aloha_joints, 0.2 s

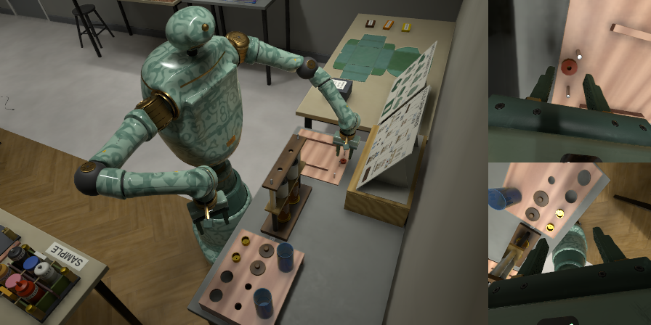R joints 123 79 -123 118 -118 101 -140, 373 -392 356, -1 0 -100, -55 -83 1, 72. L joints 70 35 -114 49 115 -57 -53, 508 367 52, -1 0 -100, -99 -11 1, 46. Torso joints 398. Base. Camera 866 -772 1234, -46 53 -72, 82 56 -11
[1.225, 0.603, -1.990, 0.856, 2.012, -1.001, -0.934, 0.42, 2.145, 1.375, -2.143, 2.061, -2.068, 1.759, -2.444, 0.66, 0.398, 0.000, 0.000, 0.000]

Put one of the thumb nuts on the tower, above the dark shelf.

[1.190, 0.573, -1.973, 0.798, 2.013, -0.983, -0.964, 0.42, 2.145, 1.375, -2.143, 2.061, -2.067, 1.759, -2.444, 0.66, 0.398, 0.000, 0.000, 0.000]
